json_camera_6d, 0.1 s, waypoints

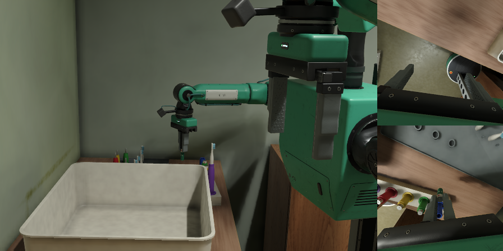R -21 85 1694, -2 97 23, -56 -20 80, 12. L 132 11 543, -2 97 23, -23 -23 95, 110. Base. Camera 606, 2 -97 -23
{"right": {"position": [-0.021, 0.085, 1.694], "rotation": [-0.828, 0.109, -0.550, -0.560, -0.203, 0.803], "gripper": 0.012}, "left": {"position": [0.132, 0.011, 0.543], "rotation": [-0.972, 0.034, -0.232, -0.234, -0.228, 0.945], "gripper": 0.110}, "base": [0.000, 0.000, 0.000]}

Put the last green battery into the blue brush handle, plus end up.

{"right": {"position": [0.052, 0.060, 1.717], "rotation": [-0.829, 0.113, -0.548, -0.559, -0.204, 0.804], "gripper": 0.009}, "left": {"position": [0.131, 0.011, 0.543], "rotation": [-0.972, 0.032, -0.232, -0.233, -0.228, 0.945], "gripper": 0.110}, "base": [0.000, 0.000, 0.000]}
